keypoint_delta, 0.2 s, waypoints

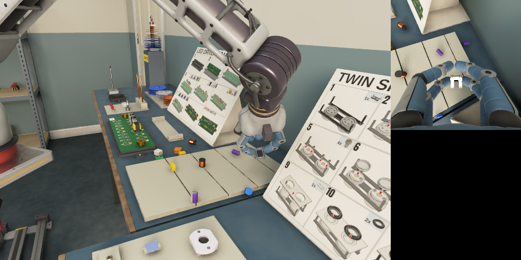R 151 259 569, 13 80 59, 99 -15 0, 1, tips 19 -11 144, 18 6 143, -18 18 147, -18 -17 147. Base. Camera 339, 0 37 93, 100 0 0

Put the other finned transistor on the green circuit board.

R489518478538452543529454536t500500500i500500500m500489497r500511497
